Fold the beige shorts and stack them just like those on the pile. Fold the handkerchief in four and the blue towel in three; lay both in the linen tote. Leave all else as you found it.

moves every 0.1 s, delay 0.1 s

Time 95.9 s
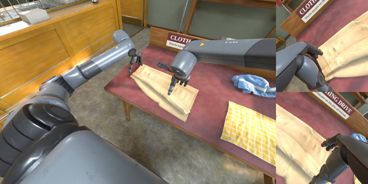C551 R550614353493599490566512574096t517488622i529606623m506606625r482606621e587523273 L497614398494599490442488419096t517512622i529394624m506393625r482393621e419583323 E531551

R496507524496501505500m500501500 L514507506495497504500
R496508521496501504500 L513507505495497503500
R497509518496500504500 L511508504495497503500
R497509515496500505500 L508509504495497504500
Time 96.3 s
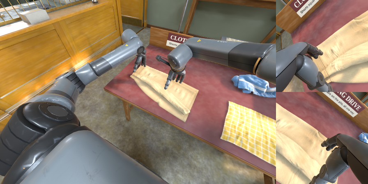C551 R547617363486598483565522572096t517488622i529606623m506607625r482606621e581533279 L503617401489598481447478418096t517513622i529395624m506393625r482393621e429583329 E531551

R499509510496501505500 L505510503495497504500
R500510506496501504500 L503510502495497503500
R500513503 L502512501
R499516501 L501514500
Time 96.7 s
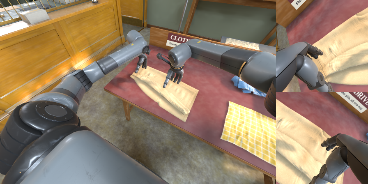C551 R547621367479595477564531570096t517488622i529606623m506607625r482606621e577540282 L505621402485595473452469418096t517513622i529395624m506393625r482393621e436582331 E531551

R500519500500500500500 L499518499
R500522499 L499520499
R501525499 L500523500500500501500
R500525500 L501522500
